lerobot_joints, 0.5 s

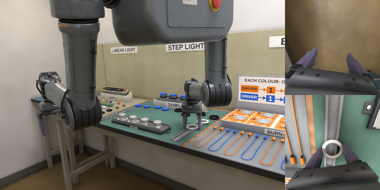R joints -9 -7 36 99 7 -88 21, 299 -444 21, 0 0 -100, 90 43 0, 66. L joints 12 -3 -2 91 -11 -104 13, 500 199 132, 0 0 -100, 0 100 0, 94. Torso joints 569. Base. Camera -436 466 450, 77 -61 -21, -63 -77 -6
{"right_j1.pos": -8.6, "right_j2.pos": -6.7, "right_j3.pos": 35.5, "right_j4.pos": 99.2, "right_j5.pos": 7.3, "right_j6.pos": -88.4, "right_j7.pos": 21.3, "right_grip.pos": 70, "left_j1.pos": 12.5, "left_j2.pos": -3.1, "left_j3.pos": -1.7, "left_j4.pos": 90.9, "left_j5.pos": -11.2, "left_j6.pos": -103.8, "left_j7.pos": 13.3, "left_grip.pos": 100, "t1.pos": 569.1, "forward.pos": 0.0, "left.pos": 0.0, "turn_left.pos": 0.0}

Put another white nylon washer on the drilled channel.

{"right_j1.pos": -8.8, "right_j2.pos": -6.0, "right_j3.pos": 33.8, "right_j4.pos": 101.1, "right_j5.pos": 8.0, "right_j6.pos": -90.5, "right_j7.pos": 22.5, "right_grip.pos": 65, "left_j1.pos": 12.5, "left_j2.pos": -3.1, "left_j3.pos": -1.7, "left_j4.pos": 90.9, "left_j5.pos": -11.2, "left_j6.pos": -103.8, "left_j7.pos": 13.3, "left_grip.pos": 100, "t1.pos": 569.1, "forward.pos": 0.0, "left.pos": -0.1, "turn_left.pos": 0.0}
